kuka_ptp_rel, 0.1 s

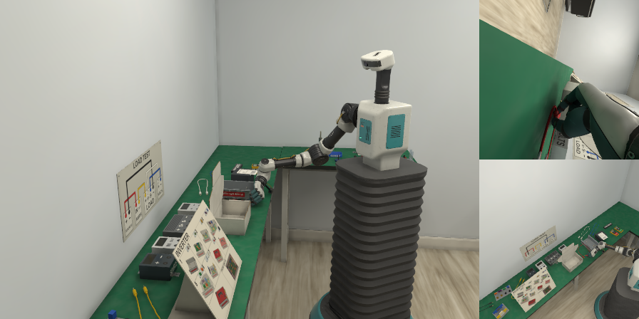R joints 9 37 75 100 -58 -146, 515 -348 10, 84 9 -54, -8 100 5, 0, tips 14 38 124, 15 60 127, 7 44 69, -10 40 61, -21 39 55. Torso joints 391. Base. Camera 1325 1625 920, -35 -89 -30, -93 37 -1

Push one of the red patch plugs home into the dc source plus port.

SET_middle({middle_x 0.0, middle_y 0.1, middle_z -2.3})
SET_ring({ring_x 0.1, ring_y 0.9, ring_z -1.2})
SET_little({little_x -0.4, little_y 0.3, little_z -1.0})
